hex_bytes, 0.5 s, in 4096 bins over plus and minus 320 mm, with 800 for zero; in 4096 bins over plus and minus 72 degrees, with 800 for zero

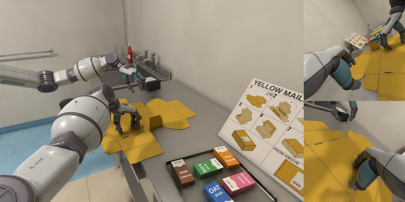R -130 500 679, 0 100 0, 72 0 70, 55, tips 21 21 153, 30 96 154, 6 96 154. L -101 422 981, 37 90 -23, -75 44 50, 62, tips 21 -17 153, 30 -99 154, 6 -99 154. Base. Camera 523, -1 46 89, 100 2 0

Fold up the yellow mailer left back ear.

7FF80C7F773F7BC7F98358037F97FD8008008008008008007D78839258017F87F57B4800800800800800800800800800800800800
